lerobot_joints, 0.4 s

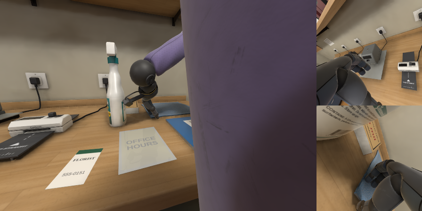R joints -41 124 28 125 55 -90 99, 444 -448 17, -25 -40 -88, 77 -64 8, 40, tips 16 13 105, 26 68 106, 7 68 106. L joints 139 4 -82 74 90 -98 70, 499 -25 370, 0 0 -100, -100 0 0, 83, tips 17 11 104, 26 -92 107, 7 -92 107. Torso joints 266. Head -60 13. Camera 214 -82 155, 48 -84 -23, -87 -50 0
{"right_j1.pos": -41.0, "right_j2.pos": 123.7, "right_j3.pos": 27.7, "right_j4.pos": 124.8, "right_j5.pos": 55.0, "right_j6.pos": -89.8, "right_j7.pos": 99.3, "right_grip.pos": 49, "right_thumb_x.pos": 16.2, "right_thumb_y.pos": 12.6, "right_thumb_z.pos": 105.3, "right_index_x.pos": 26.3, "right_index_y.pos": 68.3, "right_index_z.pos": 105.9, "right_middle_x.pos": 7.2, "right_middle_y.pos": 68.3, "right_middle_z.pos": 105.9, "left_j1.pos": 139.0, "left_j2.pos": 4.5, "left_j3.pos": -82.4, "left_j4.pos": 74.2, "left_j5.pos": 90.3, "left_j6.pos": -98.2, "left_j7.pos": 70.0, "left_grip.pos": 100, "left_thumb_x.pos": 16.8, "left_thumb_y.pos": 10.8, "left_thumb_z.pos": 104.2, "left_index_x.pos": 26.3, "left_index_y.pos": -91.8, "left_index_z.pos": 106.6, "left_middle_x.pos": 7.2, "left_middle_y.pos": -91.8, "left_middle_z.pos": 106.6, "t1.pos": 266.5, "pan.pos": -60.2, "tilt.pos": 13.3}

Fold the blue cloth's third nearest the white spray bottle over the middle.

{"right_j1.pos": -40.6, "right_j2.pos": 123.4, "right_j3.pos": 27.6, "right_j4.pos": 124.9, "right_j5.pos": 55.2, "right_j6.pos": -89.6, "right_j7.pos": 98.8, "right_grip.pos": 49, "right_thumb_x.pos": 16.4, "right_thumb_y.pos": 12.2, "right_thumb_z.pos": 105.3, "right_index_x.pos": 26.3, "right_index_y.pos": 68.4, "right_index_z.pos": 107.0, "right_middle_x.pos": 7.2, "right_middle_y.pos": 68.4, "right_middle_z.pos": 106.0, "left_j1.pos": 139.0, "left_j2.pos": 4.4, "left_j3.pos": -82.4, "left_j4.pos": 74.1, "left_j5.pos": 90.3, "left_j6.pos": -98.2, "left_j7.pos": 69.9, "left_grip.pos": 100, "left_thumb_x.pos": 16.8, "left_thumb_y.pos": 10.8, "left_thumb_z.pos": 104.2, "left_index_x.pos": 26.3, "left_index_y.pos": -91.8, "left_index_z.pos": 106.6, "left_middle_x.pos": 7.2, "left_middle_y.pos": -91.8, "left_middle_z.pos": 106.6, "t1.pos": 266.3, "pan.pos": -60.2, "tilt.pos": 13.3}
